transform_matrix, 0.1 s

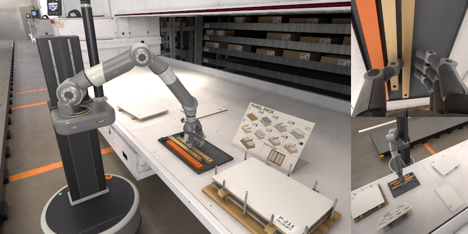R 248 621 607, 0 13 -99, -2 99 13, 27, tips 0 -26 176, 30 25 178, 0 24 178, -30 24 178. Base. Camera 1275 -149 1342, -78 48 -39, 53 85 -1
matrix: -1.000 -0.017 -0.002 0.248 -0.017 0.991 0.132 0.621 0.000 0.132 -0.991 0.607; gripper: 0.027; thumb: 0.000 -0.026 0.176; index: 0.030 0.025 0.178; middle: 0.000 0.024 0.178; ring: -0.030 0.024 0.178
base: 0.000 0.000 0.000

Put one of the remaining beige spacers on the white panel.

matrix: -1.000 -0.018 0.001 0.248 -0.018 0.990 0.136 0.627 -0.004 0.136 -0.991 0.598; thumb: 0.000 -0.027 0.177; ring: -0.030 0.024 0.179
